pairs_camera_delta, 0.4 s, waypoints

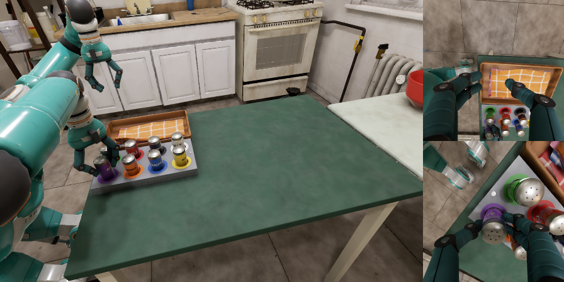R -305 70 613, 6 79 61, 56 -53 64, 30, tips 0 -25 145, 12 22 147, -12 22 146. L -372 -200 787, 7 79 61, 98 -18 12, 40, tips 0 29 145, 12 -28 147, -12 -28 146. Base. Camera 480, -6 -79 -61

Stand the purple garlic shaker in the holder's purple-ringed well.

R: position x=+1 y=+8 z=+6 grip=-15 thumb thumb_x=+0 thumb_y=+13 thumb_z=-5 index index_x=+0 index_y=-12 index_z=-3 middle middle_x=+0 middle_y=-8 middle_z=-2 | L: position x=+0 y=+0 z=+0 grip=+1 thumb thumb_x=+0 thumb_y=+0 thumb_z=+0 index index_x=+0 index_y=+0 index_z=+0 middle middle_x=+0 middle_y=+0 middle_z=+1 | base forward=+0 left=+0 turn_left=+0.0
